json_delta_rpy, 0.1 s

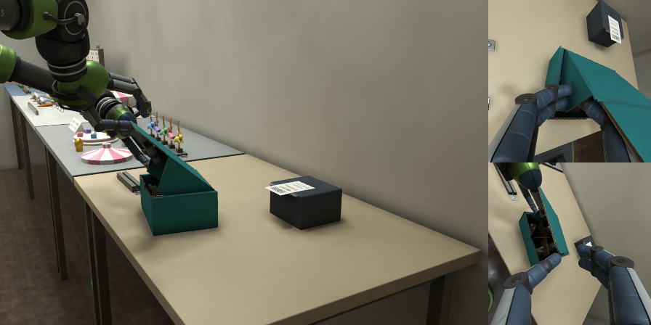R 355 -21 245, 79 25 -56, 61 -34 71, 24, tips 0 -21 146, 12 20 146, -12 20 146. L 446 123 113, 49 -45 -75, -13 -89 45, 0, tips 0 10 144, 12 -4 141, -12 -8 145. Base. Camera 101 -868 382, 49 83 -25, 86 -50 0

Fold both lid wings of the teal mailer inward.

{"right": {"position": {"x": 3.0, "y": 11.0, "z": -1.5}, "rotation": {"roll": -2.2, "pitch": -2.4, "yaw": 2.2}}, "left": {"thumb": {"thumb_x": 0.0, "thumb_y": 1.0, "thumb_z": 1.0}}}
